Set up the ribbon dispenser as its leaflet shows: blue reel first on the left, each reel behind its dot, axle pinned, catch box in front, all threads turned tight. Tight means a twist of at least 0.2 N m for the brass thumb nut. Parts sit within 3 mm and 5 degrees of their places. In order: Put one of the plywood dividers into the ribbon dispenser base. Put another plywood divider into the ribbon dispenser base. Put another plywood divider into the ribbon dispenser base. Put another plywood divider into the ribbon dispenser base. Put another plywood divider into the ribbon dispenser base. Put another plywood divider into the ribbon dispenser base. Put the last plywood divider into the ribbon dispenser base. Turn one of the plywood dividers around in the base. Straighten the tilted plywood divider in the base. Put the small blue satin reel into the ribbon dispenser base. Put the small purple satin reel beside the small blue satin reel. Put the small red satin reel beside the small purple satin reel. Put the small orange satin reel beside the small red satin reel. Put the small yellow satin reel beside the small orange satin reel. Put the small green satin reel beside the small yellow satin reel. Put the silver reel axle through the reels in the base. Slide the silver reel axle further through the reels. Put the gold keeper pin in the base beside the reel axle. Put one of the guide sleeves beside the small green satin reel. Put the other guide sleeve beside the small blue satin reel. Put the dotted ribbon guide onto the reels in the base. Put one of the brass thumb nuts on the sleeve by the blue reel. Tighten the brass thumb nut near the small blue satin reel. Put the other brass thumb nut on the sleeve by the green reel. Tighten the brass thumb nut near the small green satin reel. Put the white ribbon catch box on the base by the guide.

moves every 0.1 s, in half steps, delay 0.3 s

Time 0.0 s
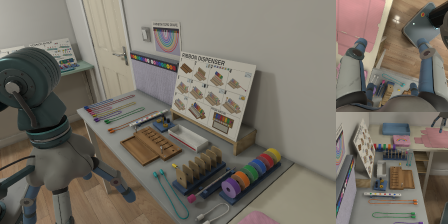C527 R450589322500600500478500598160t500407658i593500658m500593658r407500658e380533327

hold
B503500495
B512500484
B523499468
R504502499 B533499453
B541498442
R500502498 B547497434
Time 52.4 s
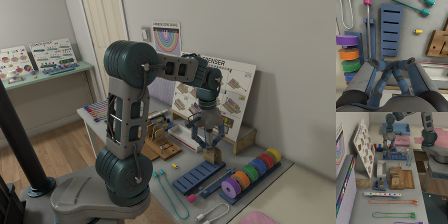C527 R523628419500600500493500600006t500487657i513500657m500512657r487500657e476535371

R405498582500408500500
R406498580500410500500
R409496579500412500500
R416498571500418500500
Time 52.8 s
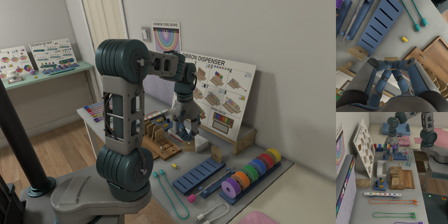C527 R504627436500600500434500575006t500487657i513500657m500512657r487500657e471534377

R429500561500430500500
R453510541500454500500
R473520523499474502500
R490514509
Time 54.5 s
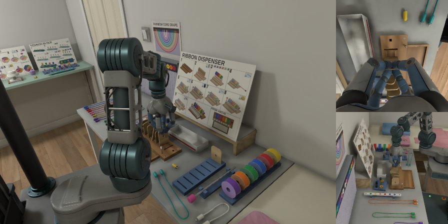C527 R482632453498600499402498517006t500487657i513500657m500512657r487500657e468536390

R500510500i490499494m500489494
R500504500
hold
hold
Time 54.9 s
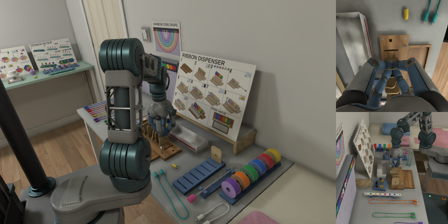C527 R482635453498600499402498517006t500487657i513500657m500512657r487500657e469536391

Rt500503498i495500497m500494497r505500497
Rt500501500i500500501m500501500r500500501
Rt500498500i502500500m500502500r498500500
Rt500497500i503500500m500503500r497500500
hold
Rt500498500
hold
Rm500502500
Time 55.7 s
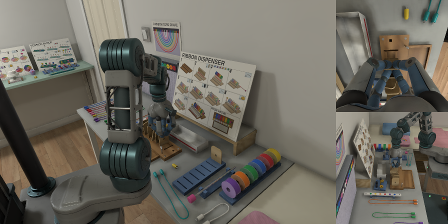C527 R482635453498600499402498517011t500485657i516500657m500515658r484500657e469536391

R500488500t500497500i502500500m500503500r498500500
R500466500m500503500r497500500
R512456492500510500500i502500501
R536464476498530499500
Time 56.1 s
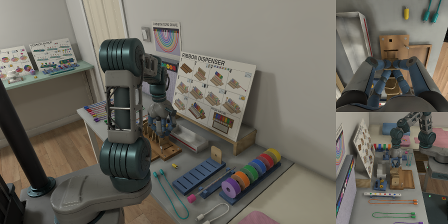C527 R482635453498600499402498517015t500483657i517500657m500517657r483500657e469536391

R565480458498554499500i501500501m500501500r499500501
R589494442500574500500
R603502430500586500500
R609504426500590500500
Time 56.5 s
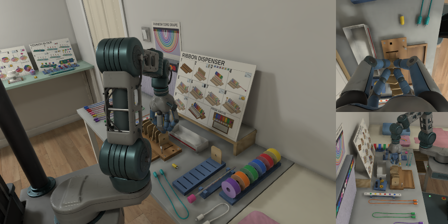C527 R489627449498600499407499537019t500481657i519500657m500519657r481500657e469535385

R608504428499590497500e529506471
R608504428499590497500
R602504432499586497500
R589504442501576498500
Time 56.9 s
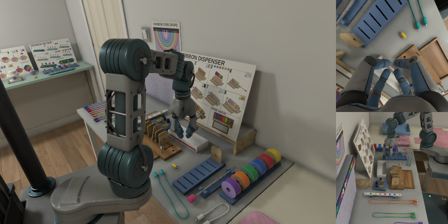C527 R512628434499600500448499585020t500481657i519500658m500519657r480500658e475535378

R569502453501560498500
R551500467498542499500
R530500480498524499500
R514502493501510498500
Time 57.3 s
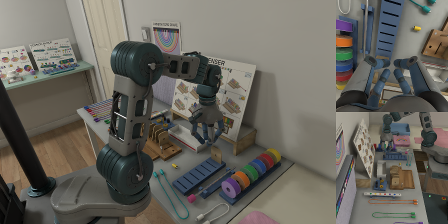C527 R530629421500600501501499600020t500481657i519500658m500519657r480500658e481537375

hold
R500500500500500500500
hold
hold
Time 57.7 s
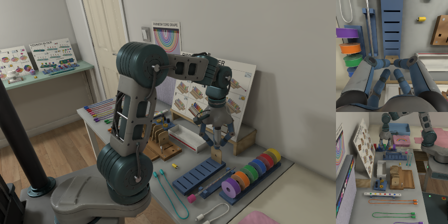C527 R535629418500600501513499599020t500481657i519500658m500519657r480500658e482537375

hold
R499512502
R499526502
R498532499
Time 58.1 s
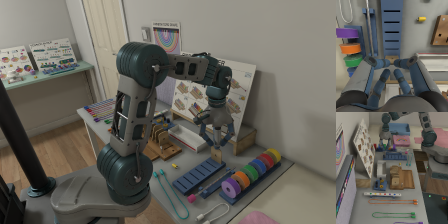C527 R535629419500600500512500599020t500481657i519500658m500519657r480500658e483537375

R498528499
R500516500
hold
hold
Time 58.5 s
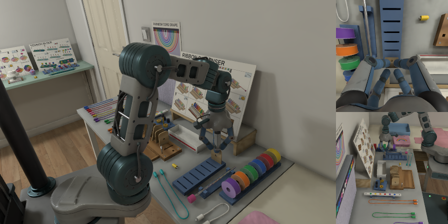C527 R534634419500600500512500599020t500481657i519500658m500520657r480500658e484538377

Rt500504500i495500500m500495500r506500500
hold
Rt500504501i495500500m500495500r506500500
Rt500504501i494500500m500495500r506500500
Rt500505500i499500500m500495500r502500500
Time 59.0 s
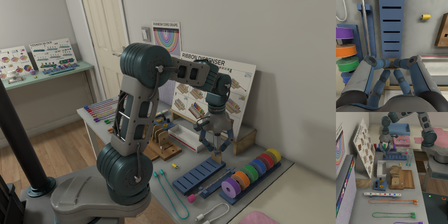C527 R534635419500600500512500599016t500482657i518500658m500518658r482500658e484538377

Rt500502498i496500498m500497498r504500498
Rt500504497i492500495m500493496r509500495
Rt500507495i487500493m500489493r513500492
Rm500488493r513500493
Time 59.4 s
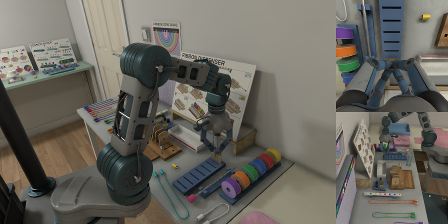C527 R534635419500600500512500599009t500486659i515500659m500514659r486500659e484538377

Rm500489494
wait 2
R500476500
R495456502498496499500
R469460517498472499500
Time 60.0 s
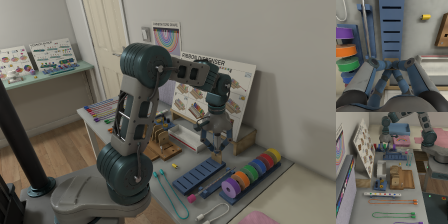C527 R534635419500600500512500599007t500487657i513500657m500513657r488500657e484538377

R442480536500446500500
R421492550500426500500
R409496553500414500500
R405496556500410500500
